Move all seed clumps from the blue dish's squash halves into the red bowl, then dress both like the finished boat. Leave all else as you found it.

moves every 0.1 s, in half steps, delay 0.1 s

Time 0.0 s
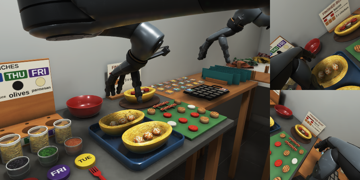C518 R583532466500600500429499570096t517487622i529606624m506607625r482607621e658426411 L493557414500600500571500430096t517513622i529394623m506393625r482393621e478491313

hold
B505500500
B518500500
B533500500
B540500501
B538500501
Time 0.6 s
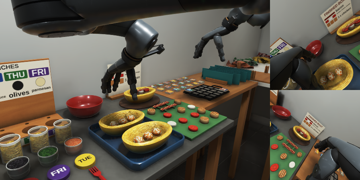C518 R578531472499600501429499570096t517487622i529606624m506607625r482607621e653426417 L488556419500600501571501430096t517513622i529394623m506393625r482393621e473491318

B526500501
hold
hold
hold
hold
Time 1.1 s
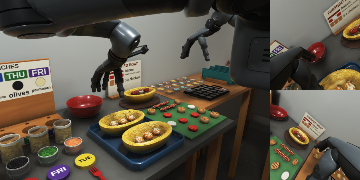C518 R568532480500600500428500570096t517487622i529606623m506607625r482607621e645426424 L479557427501600500571499430096t517513622i529394623m506393625r482393621e464491326

hold
hold
hold
hold
hold
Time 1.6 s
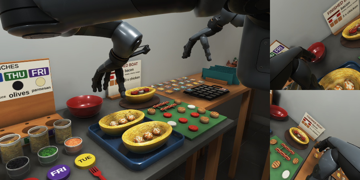C518 R569533480500600500428500570096t517487622i529606623m506607625r482607621e644426425 L479558427501600500571499430096t517513622i529394623m506393625r482393621e465491326

hold
hold
Lr500504501
Lr502523500
Lr505557482
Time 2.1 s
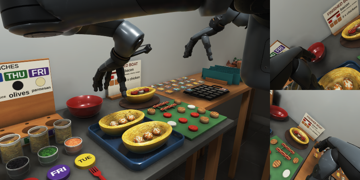C518 R570532479499600501428499570096t517487622i529606623m506607625r482607621e644426425 L480557426500600500571500430096t517513622i529394623m506393625r482394621e465491326

Lr504559456
Lr502538451
hold
hold
Lr500500494
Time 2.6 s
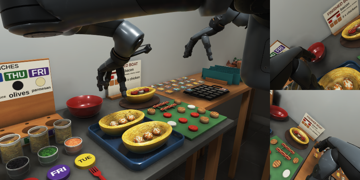C518 R570532479500600501428499570096t517487622i529606623m506607625r482607621e644426425 L480557426500600500571500430096t517513622i529394623m506393625r487460572e465491326

hold
L504500500501500497500
L516500499502498492500e499498498
L529502501505494485500e499492503
L542502502507490477500e498490501
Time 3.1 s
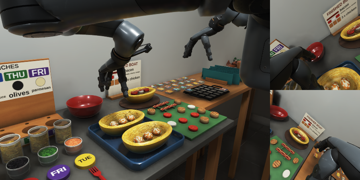C518 R570532479500600500428499570096t517487622i529606623m506607625r482607621e644426425 L482557426503600501572498430096t517513622i529394623m506393625r487460567e465491326

L553500502508486469500e498488501
L564498500510484463500e497484499
L575494495509478454500e498482501
L583490492506472446500e498480501
L587484492505466440500e498478501
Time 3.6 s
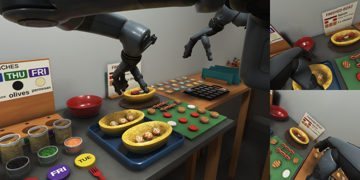C518 R570532479500600500428499570096t517487622i529606623m506607625r482607621e644426425 L501556427538592513578476443096t517513622i529394623m506393625r487460567e464487327

Re501500502 L589478491501460435500e499480498
L588472489495454429500e499478498
L585466488489446424500e499474498
L576462489483438421500e497474499
Re500500500 L568458492474430419500e499472498
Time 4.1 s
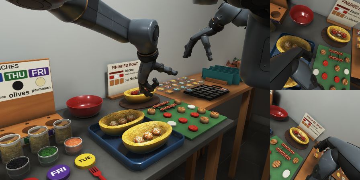C518 R570532479500600500428499570096t517487622i529606623m506607625r482607621e645426425 L526547425575554538563426479096t517513622i529394623m506393625r487460567e464481327

L556458495469426418500e502474499
L541458498462420415500e502472496
L524460501455414415500e500468493
L510466505452412417500e500468493
L497478507447408417500e503472493
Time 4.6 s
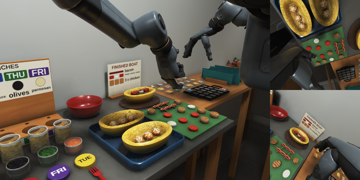C518 R570532479500600500428499570096t517487622i529606623m506607625r482607621e644426425 L537536425560520577495404529096t517513622i529394623m506393625r487460567e464472326

L486488504443406418500e504474491
L475494502442404421500
L467502500443404425500
L460512497444404427500
L457518492446406430500
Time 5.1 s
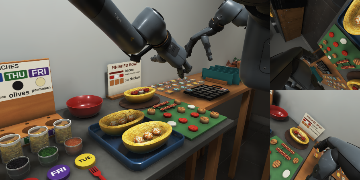C518 R570532479500600500428499570096t517487622i529606623m506607625r482607621e644426424 L529535427494549587406468512096t517513622i529394623m506393625r487460567e465464324

L454522487451406434500
L453524482454410439500
L455526479457414444500
L456526476462418451500
L458526475467424459500e505480492
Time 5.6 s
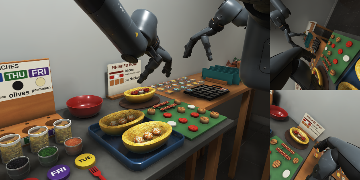C518 R570532479500600500428499570096t517487622i529606623m506607625r482607621e644426424 L515543421479589540425511435096t517513622i529394623m506393625r487460567e467458321

L462524474472430463500e506482494
L468522475476436470500e504484495
L472520475479446475500e504488495
L476516477484456479500e504488495
L480512484489466486500
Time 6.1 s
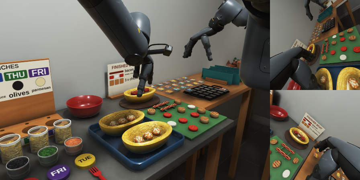C518 R570532479500600500428499570096t517487622i529606623m506607625r482607621e644426425 L506549412494600508480507402096t517513622i529394623m506393625r487460567e468454319

L487508487492476491500
L493506493494486494500
L498502497
hold
hold
